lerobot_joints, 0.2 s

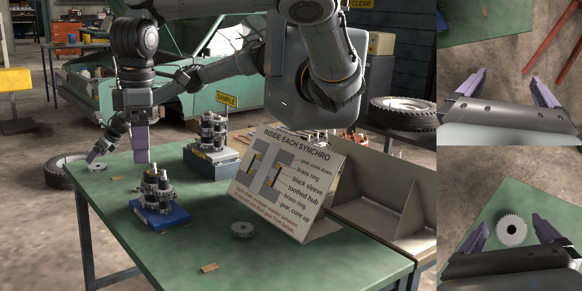R joints 60 50 -88 41 -24 -10 -71, 652 -641 60, 56 -32 -77, -50 -87 0, 94. L joints 144 40 -139 95 -78 38 131, 500 343 446, 0 0 -100, 0 100 0, 94. Torso joints 552. Base. Camera 529 1131 732, -22 -92 -34, -97 22 1
{"right_j1.pos": 60.2, "right_j2.pos": 50.0, "right_j3.pos": -88.5, "right_j4.pos": 40.5, "right_j5.pos": -24.1, "right_j6.pos": -10.4, "right_j7.pos": -71.3, "right_grip.pos": 100, "left_j1.pos": 143.9, "left_j2.pos": 39.5, "left_j3.pos": -139.0, "left_j4.pos": 94.7, "left_j5.pos": -78.5, "left_j6.pos": 37.8, "left_j7.pos": 131.4, "left_grip.pos": 100, "t1.pos": 551.7, "forward.pos": 0.0, "left.pos": 0.0, "turn_left.pos": 0.0}

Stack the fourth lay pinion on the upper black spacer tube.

{"right_j1.pos": 59.1, "right_j2.pos": 47.7, "right_j3.pos": -88.6, "right_j4.pos": 36.8, "right_j5.pos": -22.8, "right_j6.pos": -8.9, "right_j7.pos": -71.6, "right_grip.pos": 100, "left_j1.pos": 143.9, "left_j2.pos": 39.5, "left_j3.pos": -139.1, "left_j4.pos": 94.7, "left_j5.pos": -78.5, "left_j6.pos": 37.8, "left_j7.pos": 131.3, "left_grip.pos": 100, "t1.pos": 551.7, "forward.pos": -0.2, "left.pos": 0.0, "turn_left.pos": 0.0}
